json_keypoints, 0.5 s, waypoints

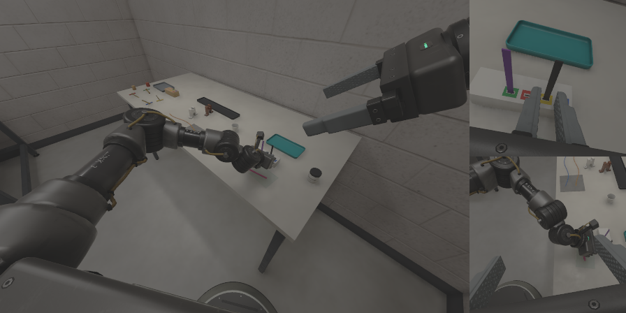R 389 -79 423, 35 69 -64, 92 -37 10, 110. L 652 -36 61, 74 -42 -53, -50 -86 -2, 18. Camera 131 16 539, 71 14 -70, 19 -98 0
{"right": {"points": [347.4, -161.3, 500.0, 328.9, -55.0, 416.4, 448.9, -103.1, 429.7]}, "left": {"points": [563.4, 14.9, 124.5, 642.5, -51.8, 60.9, 661.5, -19.3, 61.5]}}

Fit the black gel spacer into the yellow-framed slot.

{"right": {"points": [347.0, -160.9, 500.1, 328.5, -54.6, 416.5, 448.5, -102.8, 429.9]}, "left": {"points": [523.3, 37.5, 173.3, 593.0, -45.6, 109.3, 631.2, 19.8, 110.9]}}
